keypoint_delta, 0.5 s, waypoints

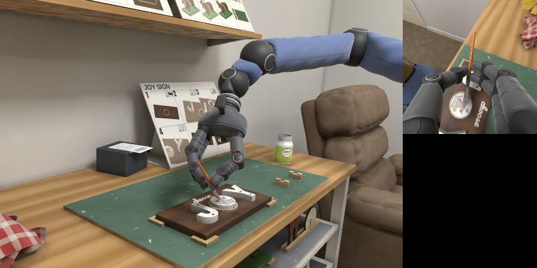R 28 231 686, -21 69 -69, -96 1 29, 2, tips 0 -13 176, 15 11 178, -15 10 177. Base. Camera 345, 1 20 98, 100 -5 0

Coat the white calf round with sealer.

R525500498495500501503500499t500524488i500479489m500481491 B500500500
